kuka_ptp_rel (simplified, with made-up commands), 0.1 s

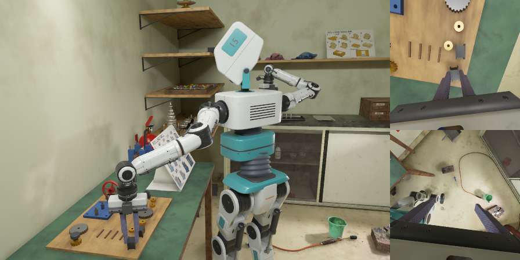R joints 168 82 -135 118 -66 115 -143, 300 -400 339, 0 0 -100, 0 -100 0, 128. L joints 95 144 -109 61 -86 74 -107, -173 728 44, 0 0 -100, -40 -92 0, 27. Torso joints 388. Base. Camera -1046 962 659, 84 -49 -24, -51 -86 -2

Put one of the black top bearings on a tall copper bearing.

R: PTP_REL {A1 -0.06, A2 0.26, A3 -0.08, A4 0.10, A5 -0.24, A6 -0.01, A7 -0.08}
L: PTP_REL {A1 -0.62, A2 0.58, A3 1.90, A4 1.00, A5 -0.58, A6 1.44, A7 0.41}
L: GRIP(0.4)
SET_torso({t1 1.2})
